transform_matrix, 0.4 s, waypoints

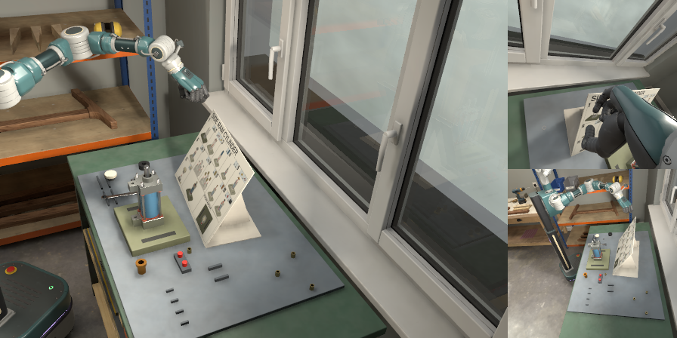R 493 -601 1081, 11 4 -99, 9 -100 -3, 14, tips 17 27 107, 18 67 108, 6 43 74, -10 40 66, -22 39 60. Base. Camera -956 -1428 1920, 77 31 -56, 40 -91 6
matrix: 0.990 0.088 0.110 0.493 0.084 -0.996 0.044 -0.601 0.114 -0.035 -0.993 1.081; gripper: 0.014; thumb: 0.017 0.027 0.107; index: 0.018 0.067 0.108; middle: 0.006 0.043 0.074; ring: -0.010 0.040 0.066; little: -0.022 0.039 0.060
base: 0.000 0.000 0.000

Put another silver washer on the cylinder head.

matrix: 0.994 0.088 0.064 0.558 0.086 -0.996 0.021 -0.594 0.066 -0.015 -0.998 1.016; index: 0.018 0.068 0.108; middle: 0.006 0.044 0.074; ring: -0.010 0.041 0.065; little: -0.021 0.039 0.059
